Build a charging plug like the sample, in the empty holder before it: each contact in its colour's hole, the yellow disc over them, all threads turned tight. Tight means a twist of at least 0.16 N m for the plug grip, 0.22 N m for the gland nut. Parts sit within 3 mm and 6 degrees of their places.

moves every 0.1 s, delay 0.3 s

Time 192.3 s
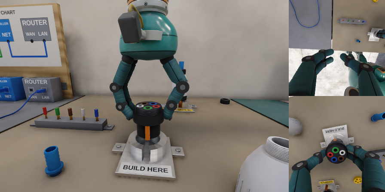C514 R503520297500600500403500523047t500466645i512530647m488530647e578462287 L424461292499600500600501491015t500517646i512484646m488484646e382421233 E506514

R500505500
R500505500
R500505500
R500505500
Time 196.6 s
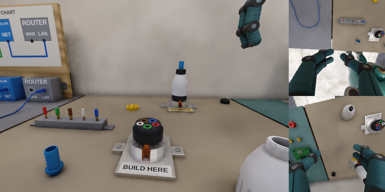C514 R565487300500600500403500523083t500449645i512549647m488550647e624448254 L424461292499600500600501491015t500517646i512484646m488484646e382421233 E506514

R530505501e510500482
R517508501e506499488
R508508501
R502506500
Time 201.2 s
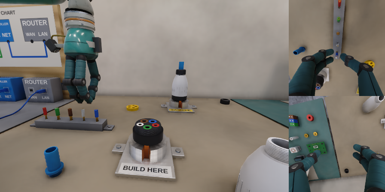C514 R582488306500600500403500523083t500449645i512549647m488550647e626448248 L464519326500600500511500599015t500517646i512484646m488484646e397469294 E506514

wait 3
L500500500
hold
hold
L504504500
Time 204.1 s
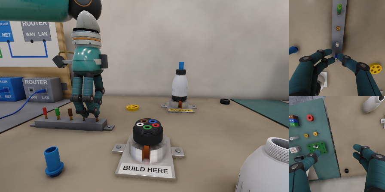C514 R585489307500600500403500523083t500449645i512549647m488550647e629449249 L470528327500600500510500600008t500509645i512479646m488489645e401474295 E506514

Li500497500m500505498
Lt500497499i500496500
L500499500
L500493500
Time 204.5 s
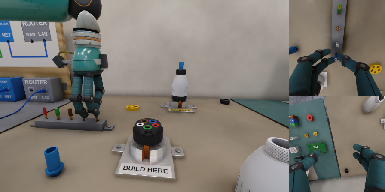C514 R585489307500600500403500523083t500449645i512549647m488550647e629449249 L470528327500600500510500600009t500508644i512476646m488489645e401474295 E506514

L501485500
L504478497
L509474494
L520471487
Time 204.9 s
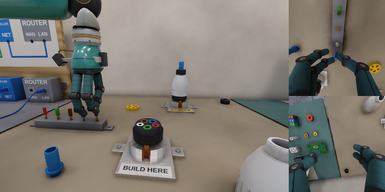C514 R585489307500600500403500523083t500449645i512549647m488550647e629449249 L470524327500600500510500600010t500509644i512473646m488489645e402472295 E506514

L531472479
L538476474
L541481473e529482511
L542487473e532478510
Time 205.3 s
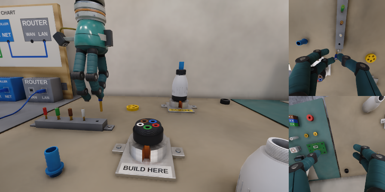C514 R582488306500600500403500523083t500449645i512549647m488550647e626448248 L475512321500600500510500600011t500509644i512473646m488489645e404466298 E506514

L540492474
L533501478
L523508484
L512511492
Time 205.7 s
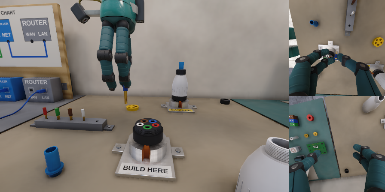C514 R589489302500600500403500524083t500449645i512549647m488550647e632448243 L499506305500600500511500599011t500509644i512473646m488489645e425460299 E506514

L504509497
L500506500
hold
hold
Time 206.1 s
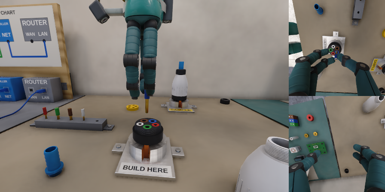C514 R585490305500600500403500523083t500449645i512549647m488550647e628450247 L502512303500600500510500600011t500509644i512473646m488489645e427463303 E506514

L500500500
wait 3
L501500500
L503501500
L505502500
L506503500
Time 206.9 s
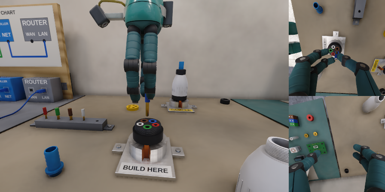C514 R587488301500600500403500523083t500449645i512549647m488550647e631448243 L504510299500600500510500600011t500509644i512473646m488489645e430462298 E506514

L505503500
L503503501
L501503501
L500503500
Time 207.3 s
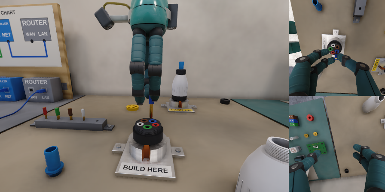C514 R587488301500600500403500523083t500449645i512549647m488550647e631448243 L507511299500600500510500600011t500509644i512473646m488489645e432462298 E506514

L500503500
L500503500
hold
L500502500
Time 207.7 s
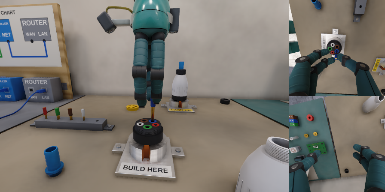C514 R587488301500600500403500523083t500449645i512549647m488550647e631448243 L507513299500600500510500600011t500509644i512473646m488489645e432463298 E506514

L500502500
L500503500
L500504500
L500506501
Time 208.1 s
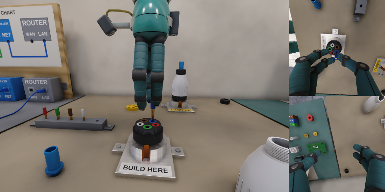C514 R587488301500600500403500523083t500449645i512549647m488550647e631448243 L507514299500600500510500600011t500509644i512473646m488489645e432464298 E506514

L500506501
L500506501
L500505500
L499506500
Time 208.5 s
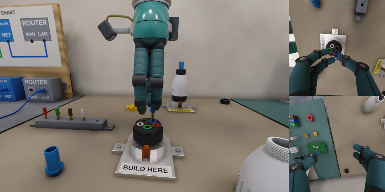C514 R587488301500600500403500523083t500449645i512549647m488550647e631448243 L507516299500600500510500600011t500509644i512473646m488489645e432465298 E506514

L499506500
L500506501
L500505500
L500503500
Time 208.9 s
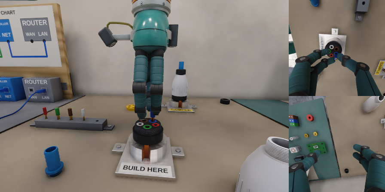C514 R587488301500600500403500523083t500449645i512549647m488550647e631448243 L507518299500600500510500600011t500509644i512473646m488489645e431466298 E506514

hold
hold
Lt500502499i500496500m500498499
hold
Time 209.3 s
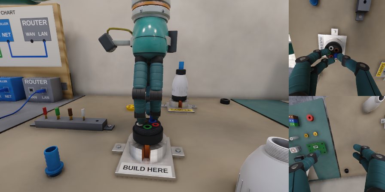C514 R587488301500600500403500523083t500449645i512549647m488550647e631448243 L507520299500600500510500600011t500509644i512473646m488489645e431467298 E506514

Lt500502499
Lt500503500m500498500
Lt500503501m500497501
Lt500503501m500498501
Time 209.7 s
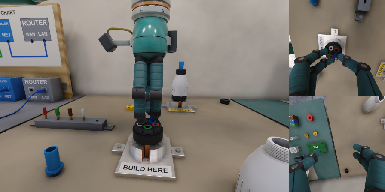C514 R587488301500600500403500523083t500449645i512549647m488550647e631448243 L507520299500600500510500600015t500511644i512469646m488487644e431467298 E506514

Lt500503501m500500501
Lt500502501
hold
Lm500501501
hold
Lm500500501
L500499500m500499501
L500491500
L498482501
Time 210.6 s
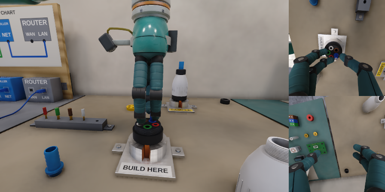C514 R587488301500600500403500523083t500449645i512549647m488550647e631448243 L507520299500600500510500600021t500515645i512469646m488486646e431467298 E506514

L488477504
L474478508
L461483513
L452489517
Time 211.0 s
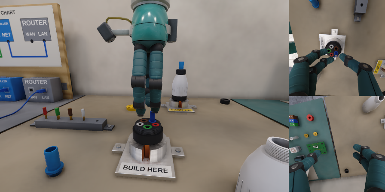C514 R589488302500600500403500524083t500449645i512549647m488550647e632448243 L506514302500600500511500599021t500515645i512469646m488485647e431464300 E506514

L448495518
L447499518
L447502518500500500500
L448504518
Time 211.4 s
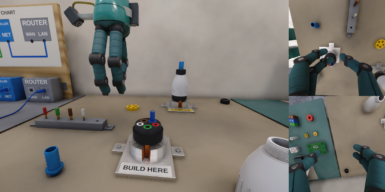C514 R587488301500600500403500523083t500449645i512549647m488550647e631448243 L486508307500600500510500600021t500515645i512469646m488485647e412461293 E506514

L448506518
L448508518
L448512518e472498476
L450516517
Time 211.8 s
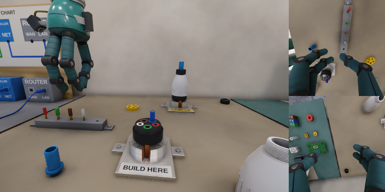C514 R587488301500600500403500523083t500449645i512549647m488550647e631448243 L463510315500600500510500600021t500515645i512469646m488485647e395462283 E506514

L456521515
L465524512501500500500
L479523508
L492521503
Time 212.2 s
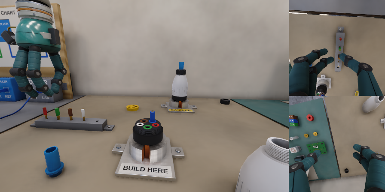C514 R582488306500600500403500523083t500449645i512549647m488550647e626448248 L437516328500600500510500599021t500515645i512469646m488485647e379462279 E506514

L499517501
L500512500
L500506500
hold
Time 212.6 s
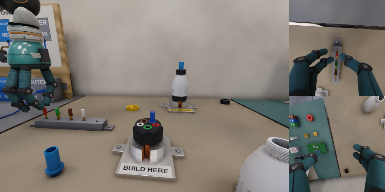C514 R582488306500600500403500523083t500449645i512549647m488550647e626448248 L431525330500600500510500599021t500515645i512469646m488485647e377465277 E506514

hold
hold
hold
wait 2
Lt500496499m500505498
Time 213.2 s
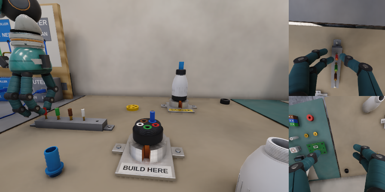C514 R582488306500600500403500523083t500449645i512549647m488550647e626448248 L431527330500600500510500599021t500515645i512469646m488485647e377465277 E506514

hold
Lt500496499m500505498
Lt500496499m500505498
Lt500496499m500504498
Lt500496499m500504498
Lt500497500m500504498
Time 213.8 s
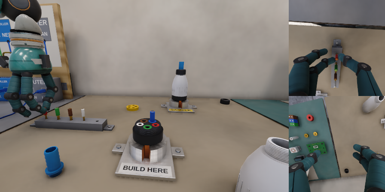C514 R585489307500600500403500523083t500449645i512549647m488550647e629449249 L434528330500600500510500599014t500511644i512469646m488491645e380466278 E506514

hold
Lm500504498
hold
hold
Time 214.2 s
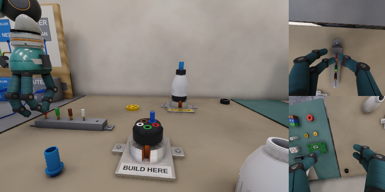C514 R585489307500600500403500523083t500449645i512549647m488550647e629449249 L434528330500600500510500599012t500509645i512469646m488491644e380466278 E506514

L500492500
L501484499
L506476497500497500500
L513472495500494500500
L525469490499491500500
L536470485499487500500
